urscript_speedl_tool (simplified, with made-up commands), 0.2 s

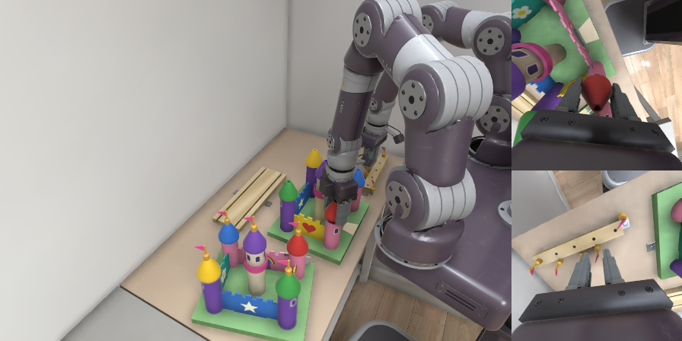R 362 703 993, 0 100 1, -68 0 -73, 25. L 186 647 685, 0 100 -1, 34 -1 -94, 51. Base. Camera 784, -2 59 81, 100 3 0

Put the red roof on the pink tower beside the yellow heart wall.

right: speedl(in_tool([0.000, 0.000, 0.000, 0.00, 0.00, 0.00]), a=5)
right: rq_move(187)
left: speedl(in_tool([0.004, -0.003, 0.016, 0.00, 0.00, 0.00]), a=5)
left: rq_move(129)
set_base([0.000, 0.000, 0.00])
